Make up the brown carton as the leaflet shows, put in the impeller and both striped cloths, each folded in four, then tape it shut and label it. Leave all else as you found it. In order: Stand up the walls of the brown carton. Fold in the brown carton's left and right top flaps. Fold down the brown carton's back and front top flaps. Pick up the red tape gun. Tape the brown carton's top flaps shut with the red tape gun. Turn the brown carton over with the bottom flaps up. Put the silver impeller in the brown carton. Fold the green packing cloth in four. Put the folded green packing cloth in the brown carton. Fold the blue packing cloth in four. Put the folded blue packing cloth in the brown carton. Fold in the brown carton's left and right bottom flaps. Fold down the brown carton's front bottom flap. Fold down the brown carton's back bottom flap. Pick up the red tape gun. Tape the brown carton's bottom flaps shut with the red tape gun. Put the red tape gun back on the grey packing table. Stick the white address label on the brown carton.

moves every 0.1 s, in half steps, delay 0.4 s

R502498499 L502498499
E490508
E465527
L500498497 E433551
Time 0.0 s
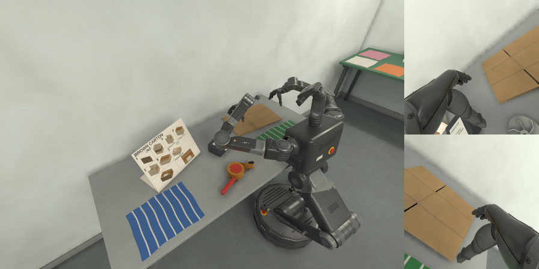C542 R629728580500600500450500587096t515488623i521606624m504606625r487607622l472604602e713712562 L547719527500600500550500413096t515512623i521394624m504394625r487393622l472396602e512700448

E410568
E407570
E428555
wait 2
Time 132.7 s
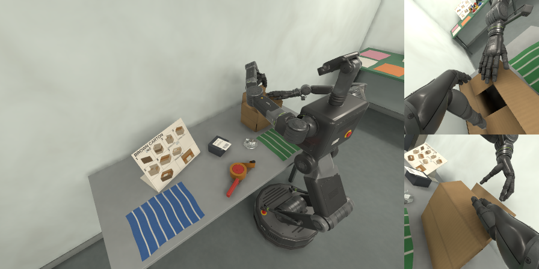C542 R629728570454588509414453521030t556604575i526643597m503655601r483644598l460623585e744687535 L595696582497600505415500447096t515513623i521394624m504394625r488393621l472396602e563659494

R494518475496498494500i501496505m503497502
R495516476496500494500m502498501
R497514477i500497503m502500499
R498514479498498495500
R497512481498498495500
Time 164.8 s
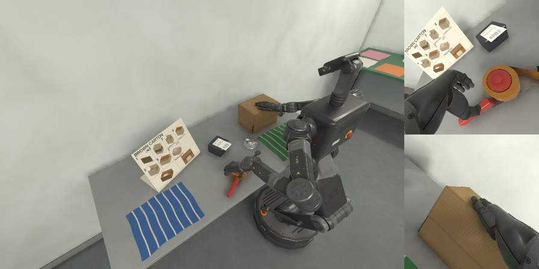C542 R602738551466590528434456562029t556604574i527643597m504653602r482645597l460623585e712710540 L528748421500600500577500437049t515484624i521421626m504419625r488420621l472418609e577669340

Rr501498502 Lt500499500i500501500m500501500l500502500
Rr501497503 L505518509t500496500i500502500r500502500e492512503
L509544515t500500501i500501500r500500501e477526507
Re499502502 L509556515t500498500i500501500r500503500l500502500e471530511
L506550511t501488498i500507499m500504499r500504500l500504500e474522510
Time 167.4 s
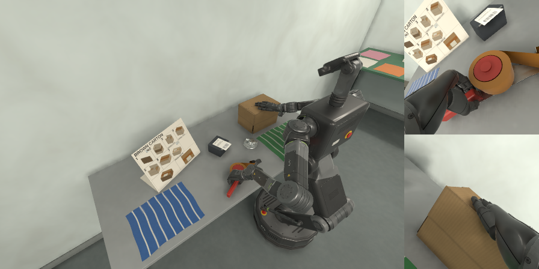C542 R601737552466590529434456561028t556604574i527642598m504652603r482644599l460623585e711711540 L531765421500600501580500440020t515471625i521436626m504437626r488438622l473436609e571675342

Rr500498502
Rr500499501
Rr500498503 Ll501502500
hold
Rm501495506l500500501 L498492504
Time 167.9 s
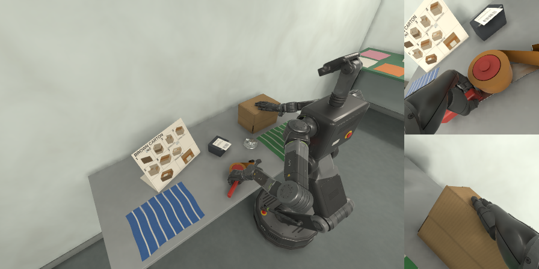C542 R602738551467590528434456562029t556604574i527644597m504653602r482644596l460623585e711711540 L531765421500600501580500439016t516469624i520437625m504438625r487440622l472440609e571675342

Rr500498503 L498482505
Rr500498504 L499474508
Rl500501499 L499472508
Rr500497504l500499500 L495470511t501469486i499522491m501510496r500504499l500502499
Rr500498503l500501499 L493472515
Rl500499500 L492472518
L491474520
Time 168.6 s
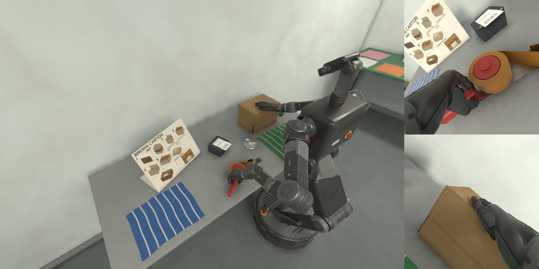C542 R602738551467590528434456562030t556604574i527644597m504654602r482645597l460623585e712711540 L531762421500600501580500439016t517468624i521437626m504438625r488440621l473441609e570673342

Ri500497503r500498502 L491474520
Rl500499501 L492476518
Rm500495505 L494482513t499469486l499500500
Rr500498503 L498488510
hold
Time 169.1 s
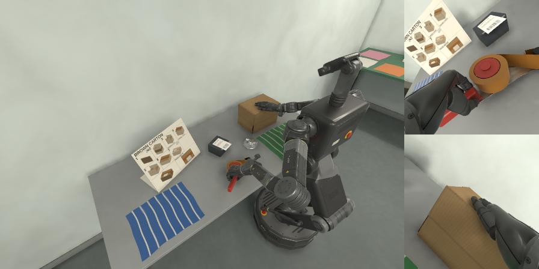C542 R602738551466590528435456562029t556604574i527644597m504653602r482645597l460623585e712711540 L529757424500600500580500440015t517468624i518436626m504438625r488441621l473443609e567670343

Rr500498502l500499502
Rr501495505
Rr501498502l500500501 L501500503
R502512501m501496505 L497510501502504501500
Rr500499500l500500499 L495520498502508501500t498469486i502523491
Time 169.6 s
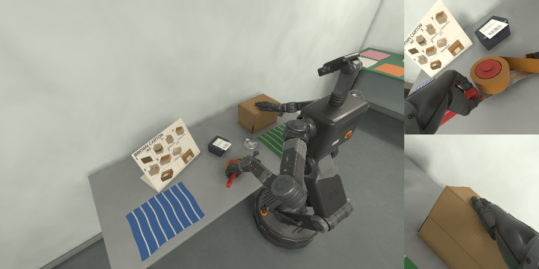C542 R601738551467590528434456562029t556604574i526643597m504653602r482645597l460623585e711711540 L528754426500600500580500440015t517468624i518436626m504438625r488441621l472443609e564668344

Ri501498502r500499500 L493524497502510501500
Rr500499500l500499501 L495524498500510500500
Rm501497503r500499499l500501498 L495524498500510500500
Rr500499499 L496524498500510500500t497469486i498521491m500509496r500505498l501502500
Rr500499498l500502497 L498520499
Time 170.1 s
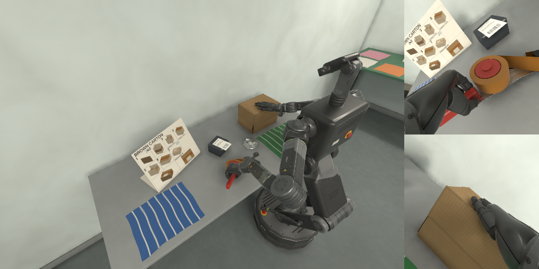C542 R601737551467590528434456561029t556604574i527643597m504653603r483644599l460622586e711711540 L527756426500600500578500438015t517468624i519436626m504438625r488441621l472442609e564669344

Rr500500497l500502497 L499516502
Rr500498499l500502497 L499512502
Ri500498503r500502496l500501497 L501510503l502501499
Rr500501499l500501497 L501506503
Ri500498503r500502499l500501497
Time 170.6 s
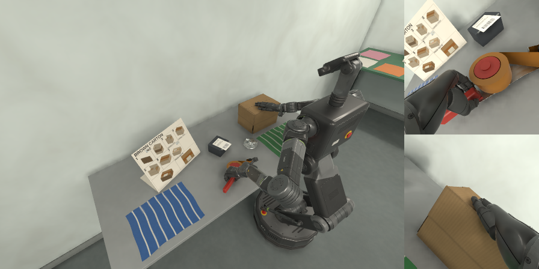C542 R602738551467590528434456561029t556604574i527643597m504653602r482645598l460622587e712711540 L526762425500600501573500432016t516468624i521437626m504438625r487440622l471441609e562670345

Rl499501496
Ri500498502r500500502l499502495
Ri500497503m501495505r500498504 L501500503t499472489i499518494m500508497
Rm501495506r500498503l500499501 Lt498486496i500508498m500504499r500502499l501500500
Lt500500499i501500500m500499500r500499500l500499500
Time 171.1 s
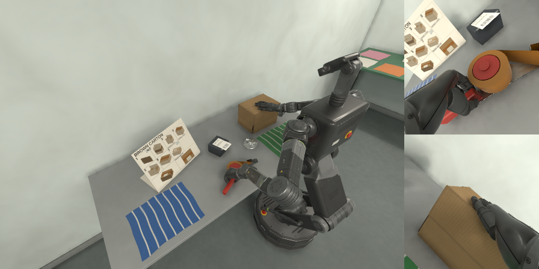C542 R602738551467590528434457562030t556604574i527644597m504654601r482646594l460623586e712711540 L526765425500600501573501432016t516469624i521438625m504438625r487440622l473442609e562672345

Rm501494506r500498502l501499503 Lt500501500i501499500
Rm501495506 Lt500501500i500498500m500498500r500498500l500498500
Rm501494506r500498503l500499502 Lt500501500i500498500m500498500r500497500l500497500
Rl500499501 Lt500503500i500496500m500496500r500496500l500496500
Lt499509500i500491500m500491500r500490500l500490501
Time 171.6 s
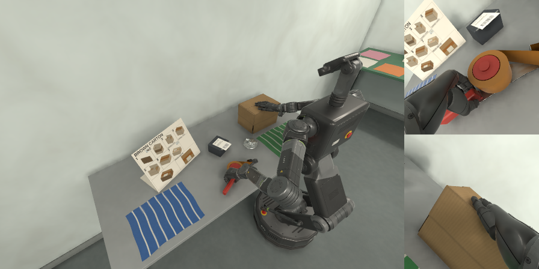C542 R602738551467590528434457562030t556604574i527644596m504654601r482646596l460623583e712711540 L526765425500600501573501432018t516470624i521437625m504438625r487440622l473441609e562672345

Rr500498502 Lt499510500i500491500m500490500r501490500l500488501
Rr500499501l500499501 Lr500490500l500489500
Rm501494506r500498502 Lt500503500r500495500l500492499
Rr500497503l500500501
Rm501494507 Lm500499500
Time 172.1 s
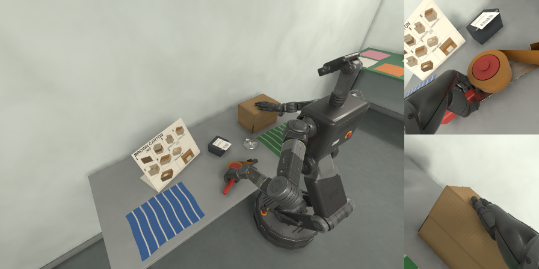C542 R602738551467590528434457562030t556604574i527644597m504654601r482646597l460623585e712711540 L526765425500600501573501432029t516475624i521431626m504432625r487434622l473435609e562672345

Ri501497503m501494507 Ll500499500
Rl499500500
Rl500500499
Rl500501499
Rl500501498
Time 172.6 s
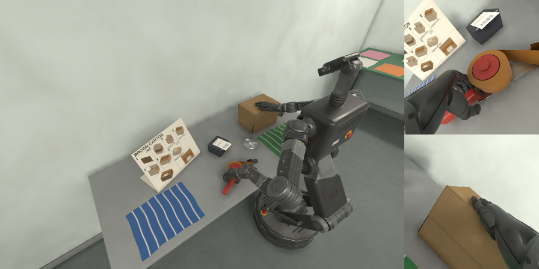C542 R602738551467590528434457561029t556604574i527644597m504654601r482645597l460623585e712711540 L526765425500600501573501432042t515482624i521425626m504425625r487424622l473423609e562672345

Rl500501499 L499494502
Ri500498503r500497503l500502498 L496480498
Rl501497503 L493466492
Rl500499500 L492458490
Ri500498502r500497504l500498502 L490462489499498502500
Ri500498503r500497504l499501498 L490474484505496509500
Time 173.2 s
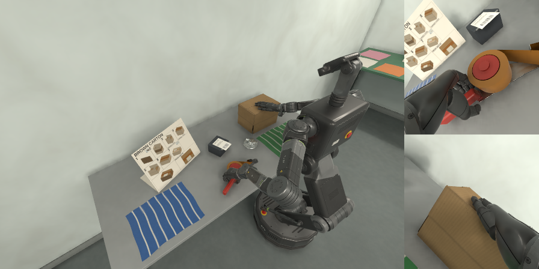C542 R601738551467590528434456561029t556604574i527643597m504653602r482645597l460623585e712711540 L526765425500600501573501432043t515482624i521425626m504424625r487424622l472422609e562672345

Ri500499501l499502497 L487486479511492514500
Rr500498503 L489494475516490518500
Ri500497503m501495505 L488496477516490518500
Ri500499501r500499502l500501497 L488496477515490520500
Rr500498502l500501497 L489496480512490516500e575538490
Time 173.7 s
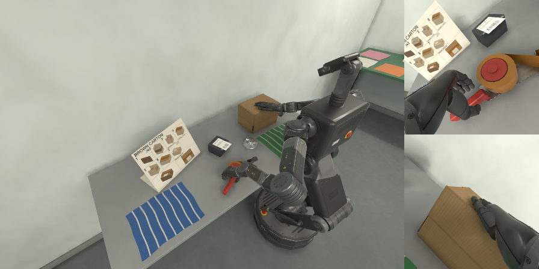C542 R601737552467590528434456561029t556604574i527643598m504653603r482644598l460621587e712711540 L524757422498600502574503433043t515482624i521425626m504424625r487424622l472422609e564665344

Rr500497503l500501496 L494498489508494510500e544520496
Rm501495505r500498502 Le516506498
Rr500499501
Rl500501500
Rm501496505l500502500
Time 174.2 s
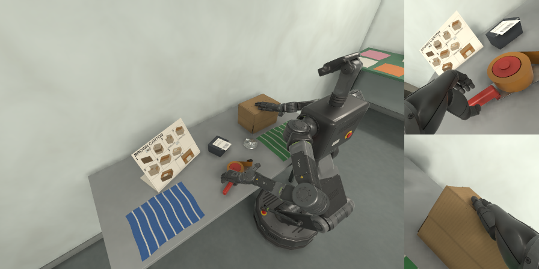C542 R602738551467590528434456561029t556604574i527643597m504653602r482645598l460622586e711711540 L520756416482597514577522441043t515482624i521425626m504424625r487424622l472422609e585675339

Rr499499500l500500502 Lt508496501i500493500m500498500
Rm501496505l500498502 Lt533480497i501477498m500485503r500492501l499498500
Rr499499500l500498502 Lt550459483i504449486m500463501r499475500l496488498
Rm501497503r500499499 Lt543442466i505445475m500441489r496447488l492474492
Rr500500498 Lt512437456i504462476m500448481r496446479l491467484
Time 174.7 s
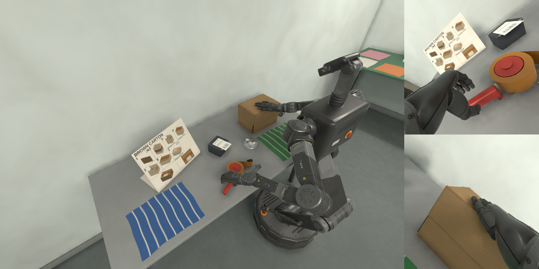C542 R602738551467590528434456561029t556604574i527643597m504653602r482644598l460624583e711711540 L520756415481597515577525442043t515482624i521425626m504424625r487424622l472422609e587676338

Rr500500497 Lt489453465i502483485m501464477r497462479l493473483
Rm501496504r499501496 Lt491478482i501493493r499488491
Rr499502495 Lt494492494i500501501m500494494
Rr499500498 Lt499500501i498521512m500512508r501508506l499500500
Ri500497502m501495506r500500501 Lt501503503i497544513m500538516r502525511l502512507
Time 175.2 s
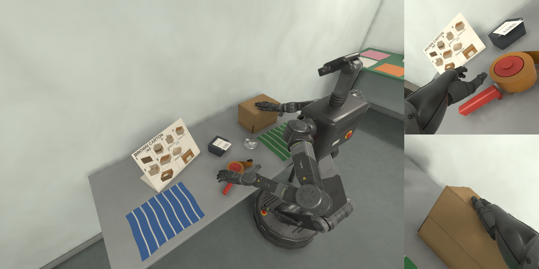C542 R602738551467590528434456561029t556604574i527643597m504653602r482645598l460623585e711711540 L520756415481597515577525442043t572422593i526364604m504365618r484373612l465396601e587676338

Rr501501501 Lt504505504i497549502m500552507r503546508l505531510
Rm501494506r501501501 Lt502502502i499534496m500546498r503548498l506538503
Ri500497503r501498504 Lt502502502i500516496m500526495r502533491l504533494
Ri500496504m501494507 Lt499500500i500508497m500511497l502518492
Lt501502501m500505497
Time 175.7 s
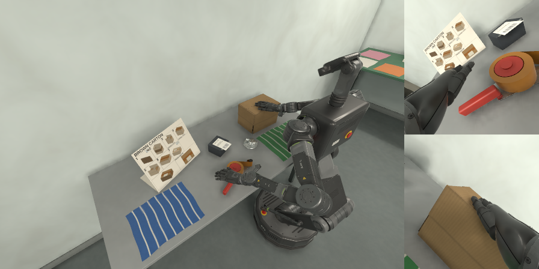C542 R602738551467590528434457562030t556604574i527644596m504654601r481646594l460623585e712711540 L520756415481597515577525442011t561400577i525382611m504366615r484371610l462385593e587676338

Ri500496504m501494507r500498502l500499501 Li500505497m500506496r500504498l501505497
Ri500497504r500497503 Li499513493m500516491r501514492l502512493
Ri500497504r500498502 Li499513493
Rr500499501l500500501 Li500505497m500505497r500505497l500504497
Ri500496504r500499501 Li500503498m500503498r500503498l500502498
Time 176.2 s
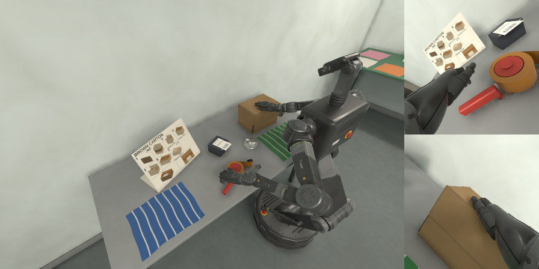C542 R602738551467590528434457562029t556604574i527643596m504654601r482646596l460623585e711711540 L520756415481597515577525442000t563403579i523419605m505414612r487422606l468430592e587676338

Rm500494506 Lt498499499i500503498m500504497r500503498l500502498
Ri500496505r500498501l500501499 Lt496498499i500504497
Rl500500499 Lt495498499i500504497m500504497r500504497l500502498
Rr500498502l500501498 Lt502501500i500501499m500502499r500502498l500502499
Ri500498503r500498502l500500499
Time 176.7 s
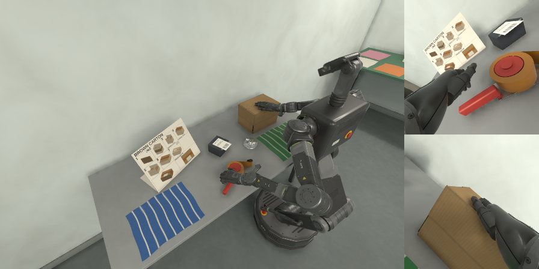C542 R602738551467590528434456561029t556604574i527643597m504654602r482646597l460623585e711711540 L520756415481597515577525442000t564404580i523432598m505428604r488434599l469441585e587676338

Rl500500501
Rm501494506r500498503
Ri500498502r500498502l500499501
Rr500498503
Rl500499501 Li500506492m500507491r500506492l501505493
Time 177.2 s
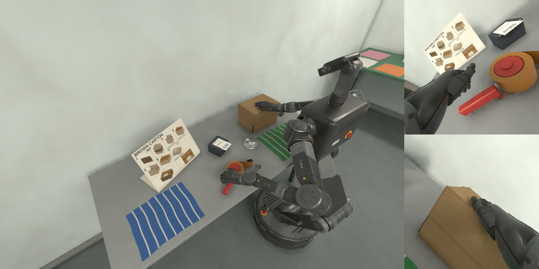C542 R601738551466590528434456561029t556604574i527643597m504653602r482645597l460623584e712711540 L520756415481597515577525442000t563404579i523436595m505434601r488439595l470444582e587676338

Rr499499502l500500499 Li500508490m500508489r500508489l501506491
Rl500500499 Li500507490m501507489r500507489l500505491
Rr500498502l500500499 Li500501499m501501499r500501499l500500499
Rl500500501 Lt499499500i500501499m500501499r500501499l500500499
Rr500498503 Lt497498500i500501498m499501498r500501499
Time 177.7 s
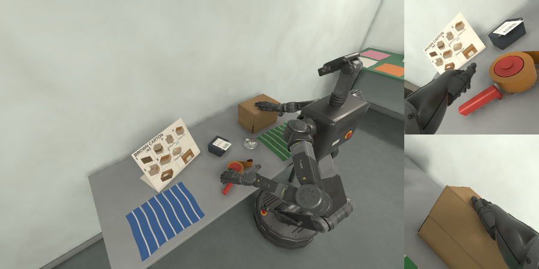C542 R602738551466590528434456561029t556604574i527643597m504653602r482645597l460623585e712711540 L520756415481597515577525442000t564404579i523437593m504436598r488441593l470446580e587676338

Rl500500501 Lt495498499i500501498m500501498r500501498
Li500501498m500501498r500501498l500501499
Rm501494507r500498502 Lt496498499i500501498m500501498
Rr500498502 Lt500500501i499500500m500501499l500501498
Rl500500499 Lt506503501i500500499m500501499r500500499
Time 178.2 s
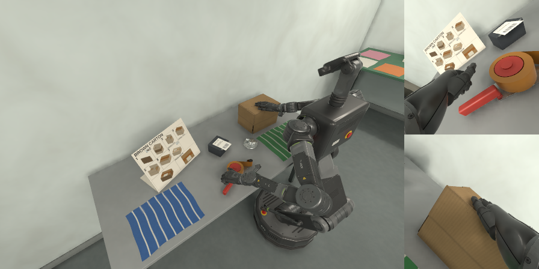C542 R602738551467590528434456561029t556604574i527644597m504653602r482645597l460623585e712711540 L520756415481597515577525442000t563403579i523444584m505443589r488447584l471450573e587676338

Lt506503501i500501498m500501497r500501498l500500498
Ri500498502l500500499 Li501505489m499507488r500506488l500504491
Rr500499500 Li501506489m499507488l500504491
Rl500500501 Li501505489m499506488r500505488l500503491
Ri500498501m501495505 Li500500501m500500501r500500501l500500501
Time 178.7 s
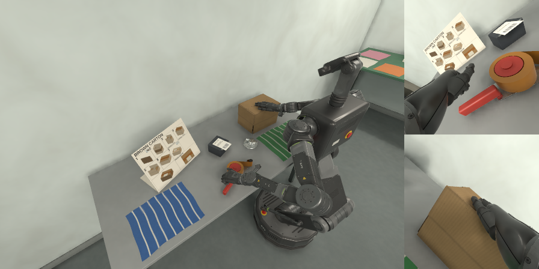C542 R602738551466590528434456561029t556604574i527643597m504653602r482645598l460623585e712711540 L520756415481597515577525442000t560402579i522445582m505444586r488448581l471451571e587676338

Rr499499499 Lt499499500i499500500m501500500r500500501l500500501
Rr499499499 Lt497498500i499500500m501500500r500499500l500500501
Ri500499501r499500498l500500499 Lt496498499i499500499m501500499r500500499
Ri500500501r499501497 Li500500499m500500498r500500499
Rm500495505r499502496l500500499 Lt497499499i500500498m500500498r500500499
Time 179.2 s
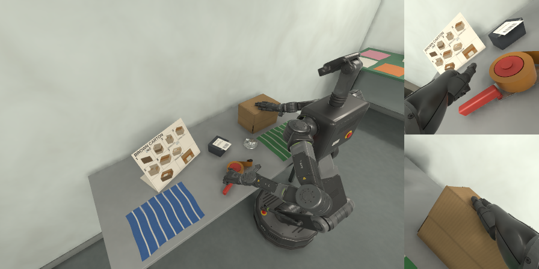C542 R602737551466590528434456561029t556604574i527643597m504653603r482645598l460623585e712711540 L520756415481597515577525442000t564404580i523451570m504451573r488454568l471455561e587676338

Ri500499502r499502495 Lt496498499m500500497r500500498l500500499
Ri500498503r499502495l500500501 Lt496498499i500500497m500500497r500500498
Rr499503494 L501496507502500496500t496499499m500500497r500500498l500500499
Rr500503494 L507492519505504489500i500500498m500500497r500500498l500500499
Ri500498502r500504492 L512486532511506481500t498500500i500500498m500500497r500500498l500500499
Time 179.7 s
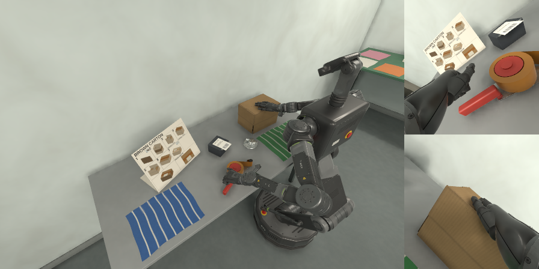C542 R602738551467590528434456561029t556604574i527644596m504653602r482645597l460623585e711711540 L520756415481597515577525442000t560402579i522451569m505451572r488454569l471455562e587676338

Ri500499501m501494507r500502497l500498501 L513484539514508478500i500500498m500500497r500500498l500500499
Ri500498502r500500499l500498502 L513482539515508476500i500500498m500500497r500500498l500500499
Ri500497503r500499501l500499500 L513482539515508476500i500500498r500500498l500500499
L513484539516508474500i500500498m500500498r500500498l500500499
Rr500499500 L513484539515508476500i500500498m500500498r500500498l500500499
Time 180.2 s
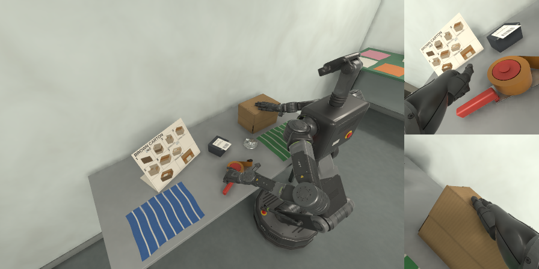C542 R602738551467590528434457561030t556604574i527644596m504654601r482648594l460623585e712711540 L521755418487597519578522441000t554400578i522451566m505451567r488454565l471455560e582672339

Rr500499501l500499501 L513486539513508475500i500500498m500500498r500500498l500500499
Rm501494507r500500499l500500501 L513490539513508475500i500500498m500499498r500500498l500500499
Rr500500499 L513496539515508476500m500499497r500500498l500500499
Rm501495506r500500499 L514500537515508476500i501500498r500500498l500500499
Rm501495505r500499500 L514502537515508476500l500500499
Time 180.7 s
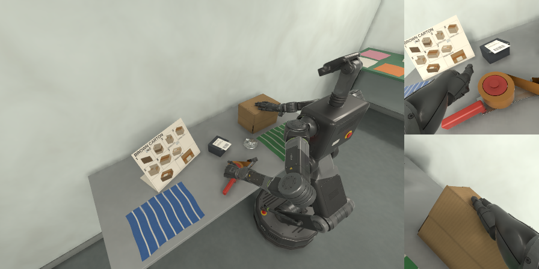C542 R601738551467590528434456561029t556604574i527643597m504654602r482646597l460622585e712711540 L525751427508595531577514438000t554400578i522451562m505451564r488454562l471455559e568662342

Rm501494506r500500499 L513502539515508476500i500499498m500499497r500500498l500500499
Rm501495505r500500498l500500499 L514500541515508476500i500499498l500500499
Rm501495505r500500497 L515500540513508475500m500499497r500500498
Rm501494505r500501496 L513500534512508479500i500499498m500499497l500500499
Rr500502495 L507500523508506486500i500499498m500499497r500499498
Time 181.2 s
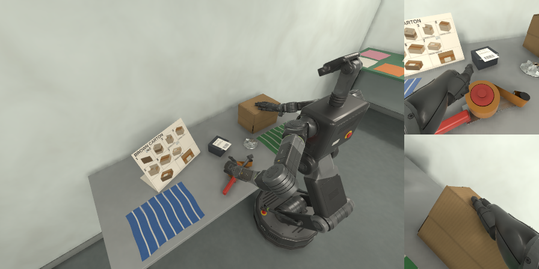C542 R602738551466590528434456561029t556604574i527643597m504654602r482645598l460623585e712711540 L530750436530586541575506434000t554400578i523452560m505452562r488454559l471455557e555657349

Rr500500499l500500501 Li500499498m500499497r500499498l500500499
Rm501494506r500500501l500501499 L501498503500500500500i500499498m500499497
Rm501495506r500500502l500500501 Li500499498m500499497r500499498l500500499
Rr500500502 Li500499498
Ri500497504r500498503 Li500499498m500499498
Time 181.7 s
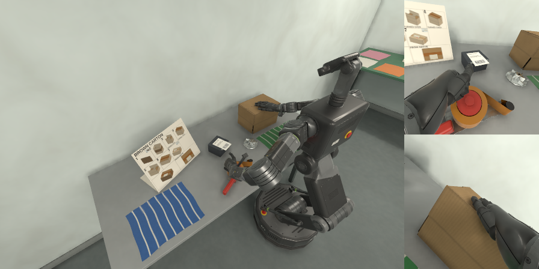C542 R601738551467590528434457561029t556604574i527644596m504654601r482646594l460623584e712711540 L533750444547574548571500429000t554400578i523452559m505453559r488454558l471455556e544657357

Rm501493508l500498502 Lt507504502i500503503m500500499r499499498
Rl501498502 Lt523527516i499502530m500502515r500503505l500501502
Rm501493508r500498502l500498501 Lt520565533i498468558m500487544r501497534l502504519
Rl500500499 Lt489597536i499421546m499447556r501459558l503485543
Rr500499502 Lt445604515i499422519m499419535r496423544l501445542
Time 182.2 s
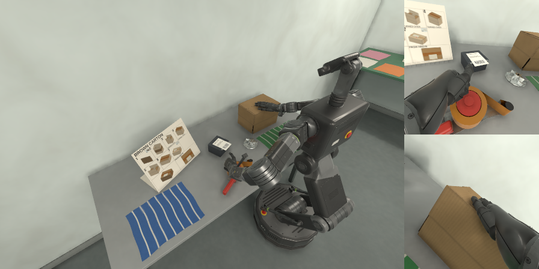C542 R602738551467590528434457562030t556604574i527644596m504654601r482647595l460624585e712711540 L533750444547574548571500429000t554400578i523453557m505454557r488455556l471455555e544657357

Ri500498502m501493507r500498503l500499501 Lt443572497i500453494r496423514l495417506
Rl500500501 Lt462533491i500483492m499467495r502452491l498440488
Rr500499501 Lt487513492i500491495m500486494r502482492l499473483
Rr500499501 Lt497506496r502492495l500493493
Lt500505496l500496495
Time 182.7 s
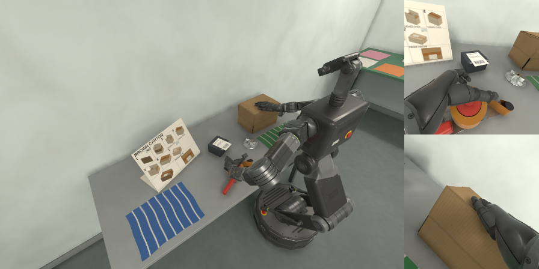C542 R602738551466590528434456561029t556604574i527643597m504654602r482646596l460623585e712711540 L533750445547574548571500429085t554498620i521389616m505408616r486419615l473439600e544657357

Rr500498502l500500499
Lt499500498l500499499
L501506503t498496503i500502502m500502502r500505504l501503504
Rl500500501 L501520503t498494503i500504502m500502501
Rl500500501 L500530504t499499501i500502502m500502502r500502502l500501501
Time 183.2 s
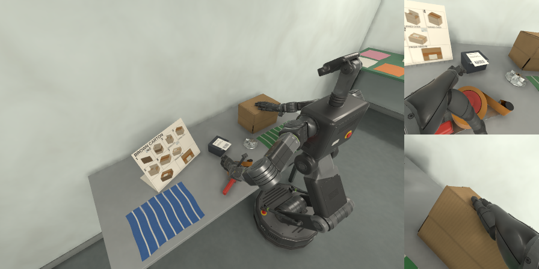C542 R601738551466590528434456561029t556604574i527643597m504653602r482645597l460623585e712711540 L533750444547574548571500429096t517536608i521370607m504370608r487369605l470376584e544657357

Rr500498503 L500534504t500497503i500504504m500504504r500505504l501503504
L501532503t500499502
L501530503t500497503i500506504m500504504r500505504
Rr500497503 L499526502t500497503i500506505m500505504r500504504l501504504
L501524503t500497502i500505504m500505504r500504503l501504504
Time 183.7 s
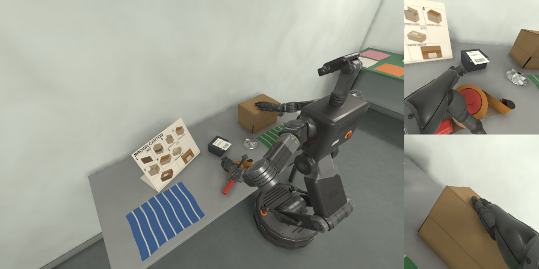C542 R601738551466590528434456561029t556604574i527644597m504653602r482645597l460623585e712711540 L533753445547574548571500429096t515533609i521373609m504372609r488373608l470378587e543660357

L501518503t500497501m500505503
Rr500498502 L501510503t500497501m500503502
hold
Lt500499501
Li500505502m500501500r500504503l500504503
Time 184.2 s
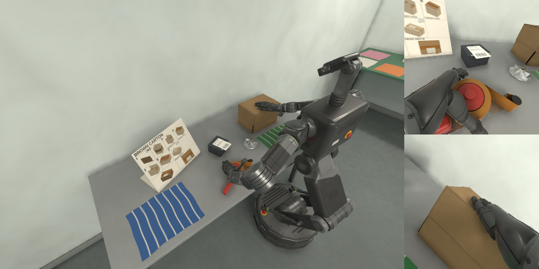C542 R601738551466590528434456561029t556604574i527643597m504653602r482645597l460623585e712711540 L533760445547574548571500429096t515529614i521380616m504379616r488380614l472383592e541666359

Rm500494507 Lt500499501i500504502m500502501r500503502l500502502
Rr501498502 Lt500497502i500506503m500503502r500506504l500506504
Rl500500499 Lt500498501i501502502m500504503r500504502l500504503
Rm501495506 Lt500495503i501502502m500504503r500505503l500505503
Rm501495505 Li500503502m500504503r500505503l500505504
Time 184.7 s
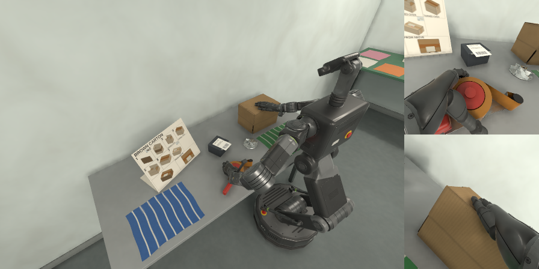C542 R601738551466590528434456561029t556604574i527643597m504653602r482645597l460623585e712711540 L533762445547574548571500429096t515526615i521384618m504382618r488383616l472387596e541667359

Rl500500501 Lt500496502i500505503m500505503
Ri499497503r500497503l500500501 Lt500497502i499500500m500505503r500505502l500504503
Rm500494506 Lt500496502i500499499m500505502r500505501l500504502
Lt500495503m500505502r500505500l500503502
Rr500497504l500501499 Lt500500499m500505501r500505500
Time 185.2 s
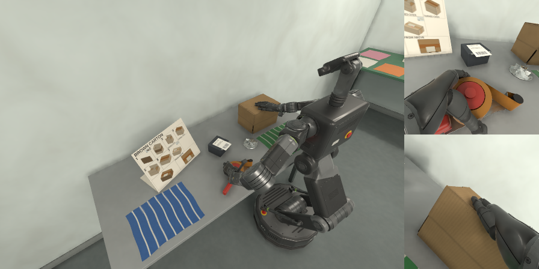C542 R602738551466590528434456561029t556604574i527644597m504654602r483645597l460623584e712711540 L533762445547574548571500430096t515520619i521388621m504388622r488391620l472394601e541667359

Rl500499500 Lt500492502i500503501m500501500r500501500l500499499
Rl500499500 Lt500478505i500510503m500505500r500500501
Lt500465506i499517505m500508501
Ri500497503 Lt500465504i499517504m500512501r500506502
Lt500469503m500514501r500509502
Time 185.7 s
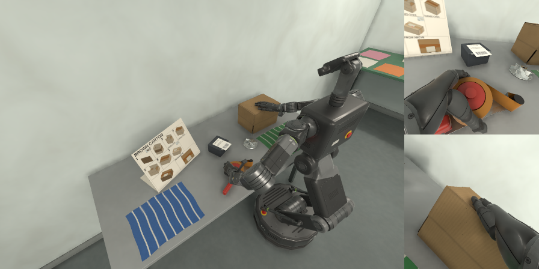C542 R601738551467590528434456561029t556604574i526643597m504653602r482645597l460624584e712711540 L533762445547574548571501429096t515518620i521388620m504394625r488396621l472398604e541667359

Ri500497504
Rm501495506r501497503 Lt499471503
Li500517505
hold
Ri500497503m501495505 L500494504t497471503
Rm501496504 L499488506
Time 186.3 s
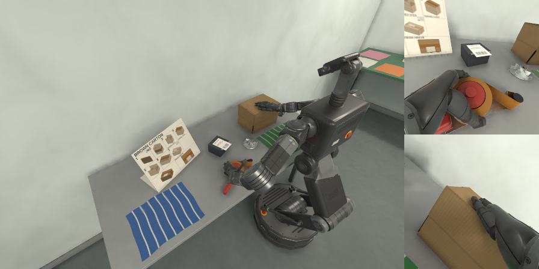C542 R601738551467590528434456561029t556604574i527643597m504653602r482645598l460623585e712711540 L533762444547574548571501429096t516509623i521391621m504392625r487395622l473400605e541667359

L499482506
Rm501495505 L500480504
L500480504t496470502i500521505m501517502r502509502
Ri500498503 L499478506
L496470509
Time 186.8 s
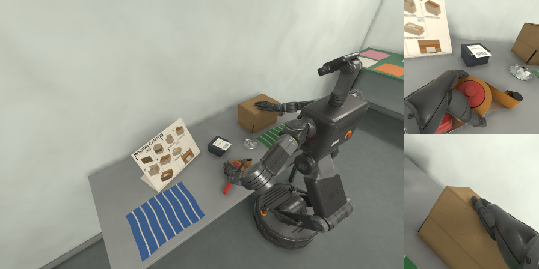C542 R601738551466590528434456561029t556604574i527643597m504653602r482645597l460623585e712711540 L533761445547574548571500429096t516511623i521388621m503391624r487393621l473400605e541666359

L494462513
Ri500498502 L493456516
L493458516
Rr500497503 L495472511
L498488505
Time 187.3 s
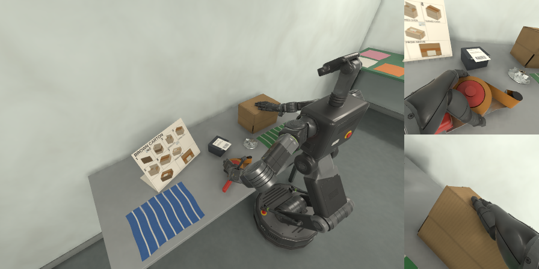C542 R601738551466590528434456561029t556604574i527644597m504653602r483645597l460623585e712711540 L533755446547574548571500430096t515509623i521388620m504390624r487392621l473400604e541663358

Lt496473502i500522506m502518502
Rr500497504
hold
Rm500495505 L505484518501504507500
Ri500497502 L511462544503512517500
Rr500497503 L518444567506520527500
